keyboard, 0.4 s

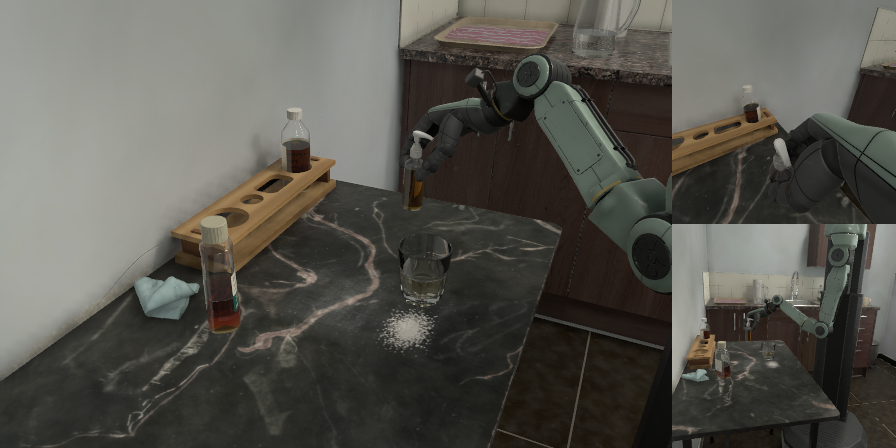R 144 426 1011, -56 81 -17, -28 1 96, 30, tips 19 29 149, 31 76 150, 8 79 150, -13 51 68. Base. Camera 548, 0 47 88, 100 0 0

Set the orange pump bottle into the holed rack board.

> a91 r17 s4 q6 x15
